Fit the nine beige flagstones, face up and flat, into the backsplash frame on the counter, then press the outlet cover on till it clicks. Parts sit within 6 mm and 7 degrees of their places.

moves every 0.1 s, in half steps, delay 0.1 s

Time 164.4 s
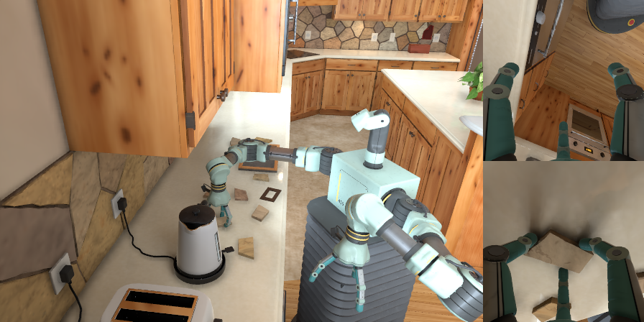C525 R476716564500600501597500526070t500446647i531518647m466519647e508664626 L566683440486598489568518571142t500582647i571459647m429459647e621652402

Rt500505499i495497498m507497498
Rt500509499i491495496m512494497
Rt500509499i489494496m513493496
R502498500
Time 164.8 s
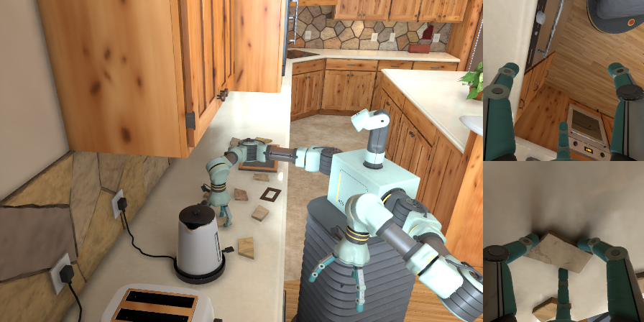C525 R476716564500600501597500526065t500449646i530516646m468518646e508664626 L565683440486598489568518571142t500582647i571459647m429459647e621652402

R502494500
R502474500
R504454502e498482496
R505446510500498502500i489496497
R509452521500496506500
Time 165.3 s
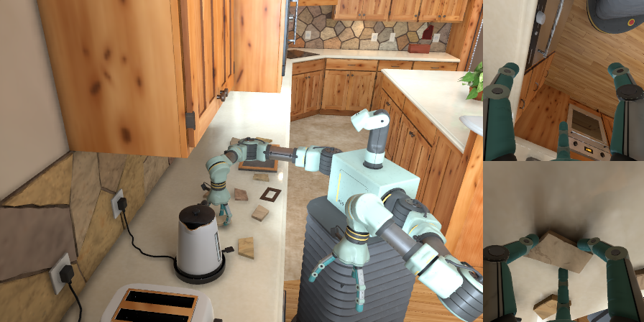C525 R476710565500600500596500526065t500449646i530516646m468518646e508662626 L565683440486598489568518571142t500582647i571459647m429459647e621652402

R516462539497494510500
R523468559497490514500
R531470584499484520500
R540470607501480524500
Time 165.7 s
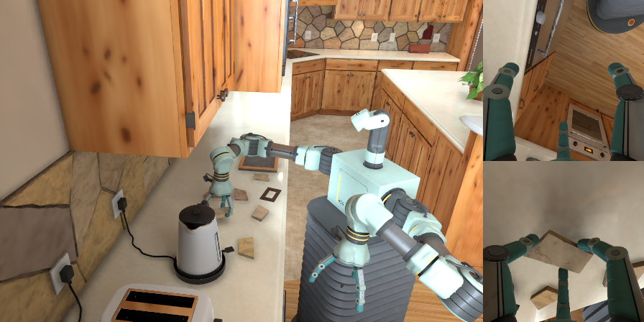C525 R479705574492600499594508532065t500449646i530516646m468518646e513659637 L565683440486598489568518571142t500582647i571459647m429459647e621652402

R549474629504476526500
R556476646508472527500
R557480658515470523500
R559482662521470519500
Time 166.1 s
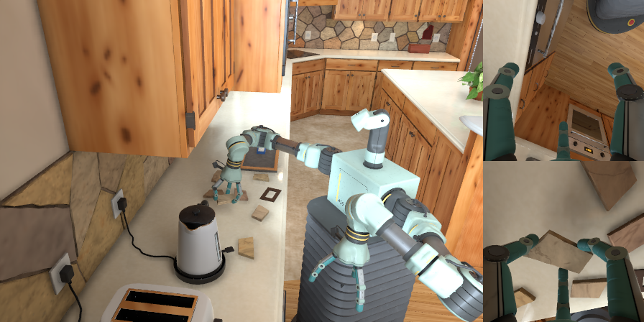C525 R486701595477597500587520545065t500449646i530516646m468518646e531658660 L566683441486598489568518571142t500582647i571459647m429459647e621652402

R559486662523472511500
R559490660526472506500
R557494660526472498500
R557496662526472494500
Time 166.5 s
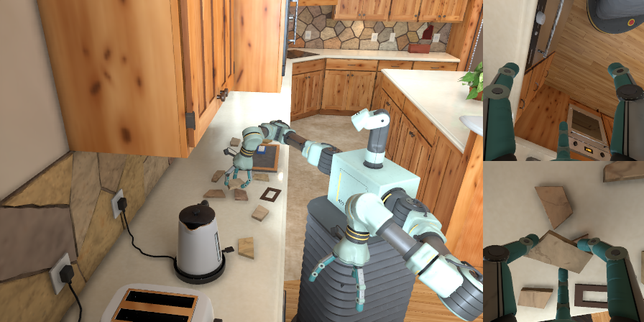C525 R496699623470595509576519562065t500449646i530516646m468518646e554660677 L566683441486598489568518571142t500582647i571459647m429459647e621652402

R557496662525472491500
R559496662523472489500
R559498662521472485500i488497497m512494497e619510527
R557500664517470481500e607504520
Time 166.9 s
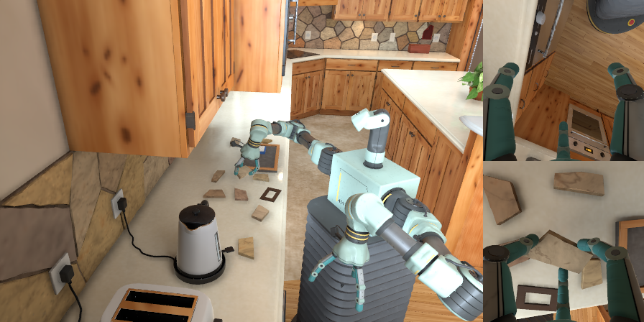C525 R507699656473595518563503577065t500449646i529516646m468518646e577663684 L566683441486598489568518571142t500582647i571459647m429459647e621652402

R555502663511470477500
R555504663506470474500
R555504661500470474500e560474502
R555508657494470474500e538478500
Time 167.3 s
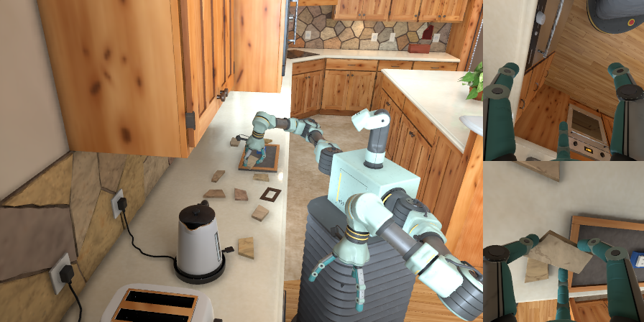C525 R516701685485597518548492587065t500449646i529517646m467518646e593661686 L565683441486598489568518571142t500582647i571459647m429459647e621652403

R550510645487472477500
R545510629483474479500
R536514604483478483500
R529514584485482487500
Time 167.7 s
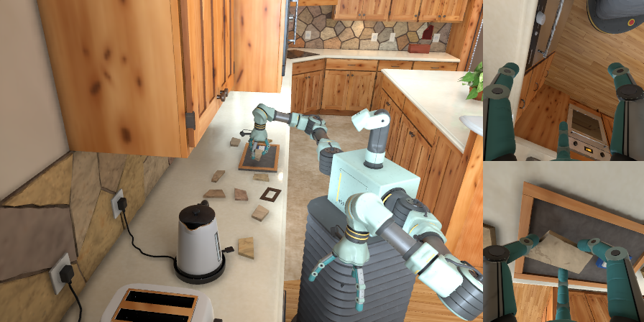C525 R525703709496600506532495594065t500449646i529517646m467518646e593657686 L565683441486598489568518571142t500582647i571459647m429459647e621652403

R521514557488488491500
R516514537492492496500
R509508519
hold
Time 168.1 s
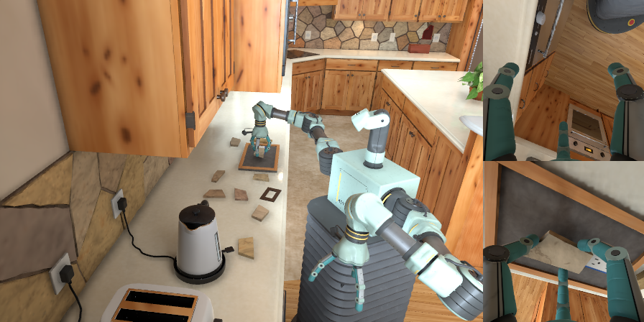C525 R527706717500600500527500596065t500449646i529517646m467518646e590655685 L565683441486598489568518571142t500582647i571459647m429459647e621652403

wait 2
Rm513495497
hold
R502496496
hold
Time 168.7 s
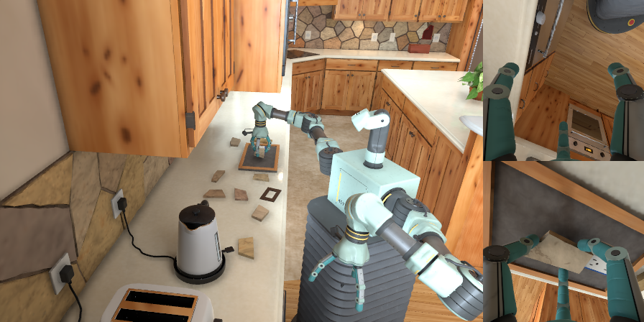C525 R527707717500600500526500596065t500449646i529517646m468518646e590655685 L565683441486598489568518571142t500582647i571459647m429459647e621652403

hold
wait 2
R502500498
R502506496
R502510496500500498500
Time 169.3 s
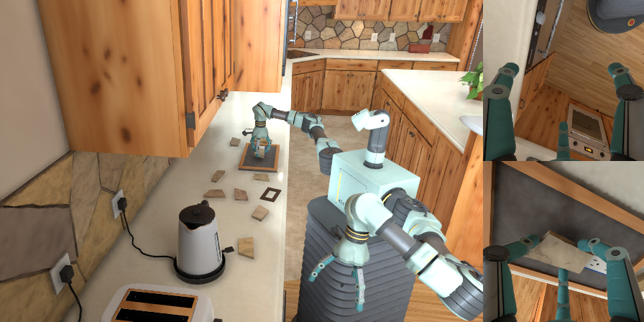C525 R527707717500600500527500596065t500449646i529517646m468518646e590656685 L565683441486598489568518571142t500582647i571459647m429459647e621652403

R502510496
R502510498
R502510498
R504508500
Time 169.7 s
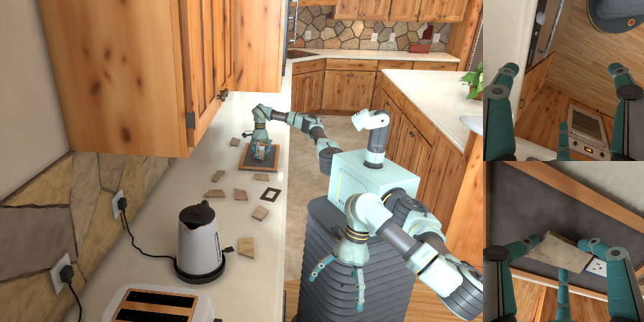C525 R527710716501600500527500596065t500449646i529517646m468518646e590656686 L565683441486598489568518571142t500582647i571459647m429459647e621652403

R504506500
R504508500e496514502
R502508500e500516500
R502506498e500512500
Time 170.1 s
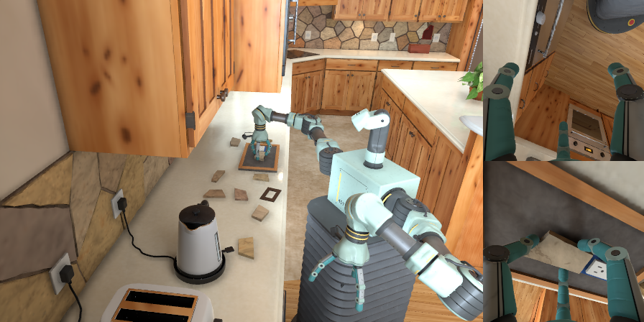C525 R527712717501600500527500596065t500449646i529517646m468518646e590658686 L565683441486598489568518571142t500582647i571459647m429459647e621652403

R502502498e498502500
hold
hold
hold
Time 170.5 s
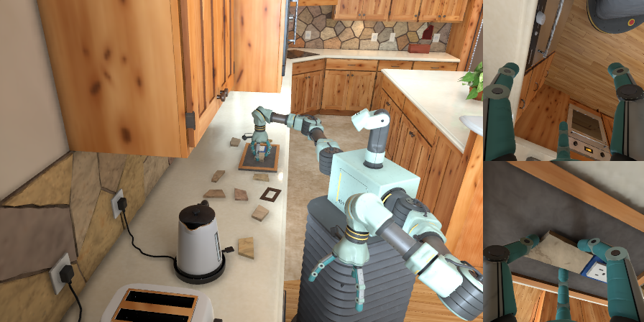C525 R527713717501600500527500596066t500449646i529517646m467519647e590659686 L565683441486598489568518571142t500582647i571459647m429459647e621652403

Rt500504500i493498498m509496498
R502494500t500501500i498500500m502499500
Rt500499500i501501500m499501500
R502488498t500498500i502501500m498501500
R502470498t500496500i503502500m497502500
R504452496500502502500t500494500i506503500m494503500
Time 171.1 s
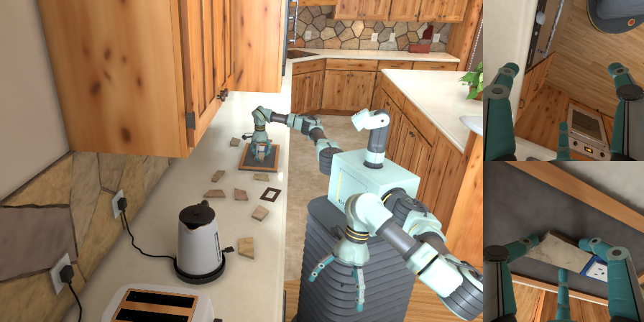C525 R527711717501600500526500596070t500447646i531518646m465520647e590658686 L565683441486598489568518571142t500582647i571459647m429459647e621652403

R504448492504510504500t500489500i517510500m485509500
R505454482512520509500t500493500i516509500m487508500
R504464464521542517500t500499500e552514501
R505468446527562526500t500504500e562534502
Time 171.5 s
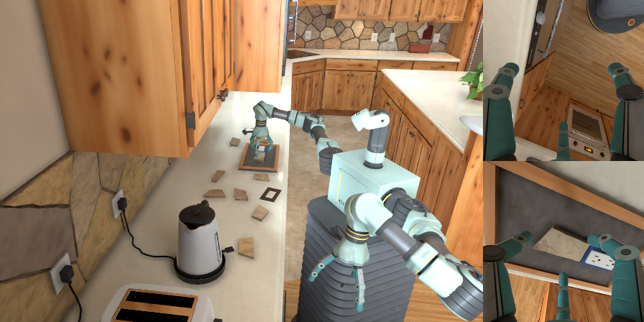C525 R527703713495599509542494591098t500439646i548528647m452528647e594656686 L565683441486598489568518571142t500582647i571459647m429459647e621652403

R506472428526584536500t500505500e564550500
R505476416520598541500e550554497 Le498502500
R505484408508608543500e526552498
R504486404496610542500e506546496
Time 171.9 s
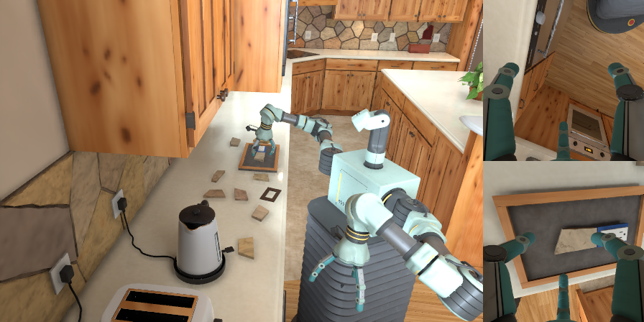C525 R528699701483595525581499558097t500443646i548528646m451528647e604665685 L566683441486598489568518571142t500582647i571459647m429459647e621652403

R504492406484610537500e488540499
R501494408476608535500e484524501
R503500410470608532500e478502501
R503500412468608528500e478496503
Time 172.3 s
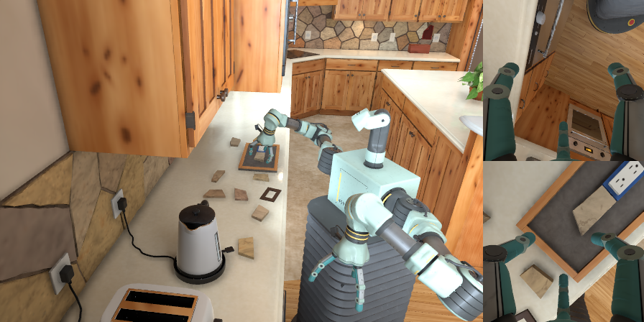C525 R528699685480594527597522495097t500443646i549528646m451528647e602670685 L565683441486598489568518571142t500582647i571459647m429459647e621652403

R503502412466608526500e474494502
R503508412465606522500
R503512418467600520500
R502516426471590516500e468510500
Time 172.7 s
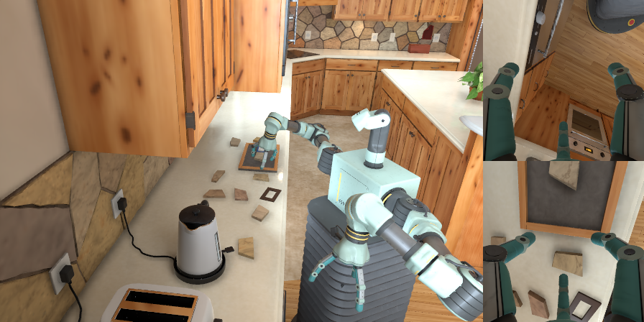C525 R528700669481596520570528434097t500443646i549528646m451528647e597671685 L565683441486598489568518571142t500582647i571459647m429459647e621652402

R501520444479572513500e480498501
R502522460488550507500e488492501
R503516476492530504500e496496502
R503508488496514502500
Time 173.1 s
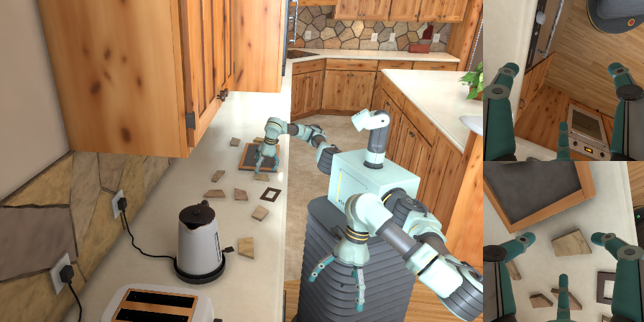C525 R528704661482597517540523411097t500443646i549528646m451528647e594671686 L565683441486598489568518571142t500582647i571459647m429459647e621652403

hold
R502498500
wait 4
R502498502
hold
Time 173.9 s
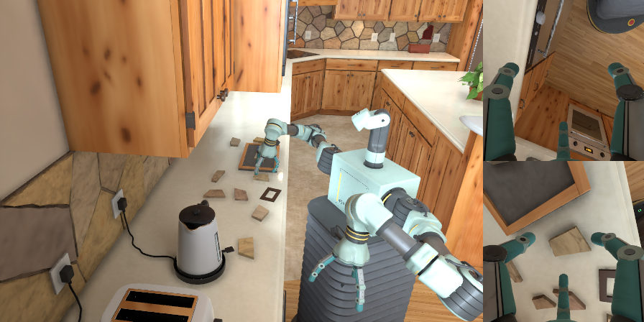C525 R528705661482597517539523411097t500443646i549528646m451528647e595671686 L565683441486598489568518571142t500582647i571459647m429459647e621652402

hold
hold
R502516500485500485500t500505500i495497500m504498500e494492502
R502534500474500472500e484490501
R502550500470500470500m504498500
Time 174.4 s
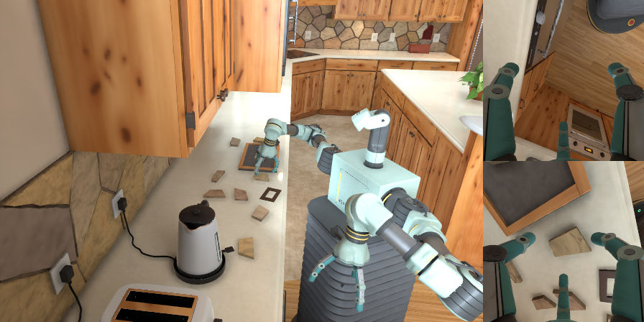C525 R528708661490599510540514409091t500447646i545526646m453527647e594670686 L566683441486598489568518571142t500582647i571459647m429459647e621652403

R500550500477500477500t500503500i496497500m504498500
R502540500t500503500i496497500m504497500
R502524500t500505500i496497500m504497500
R504510500498500500500t500505500i495498500m504497500
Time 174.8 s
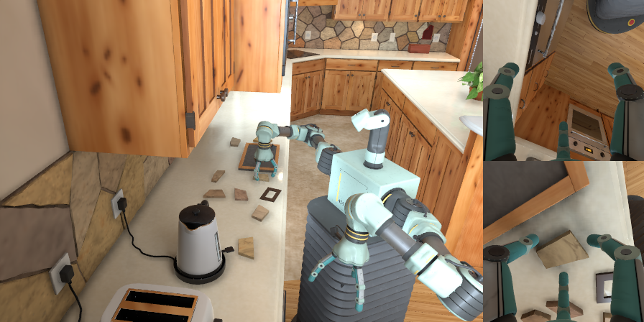C525 R528715661500600500541500409083t500450646i542524646m457525647e592671686 L565683441486598489568518571142t500582647i571459647m429459647e621652403

Rt500505500i496498500m504498500
Rt500505500i496498500m504498500
Rt500505500i496498500m504498500
Rt500505500i496498500m505497500
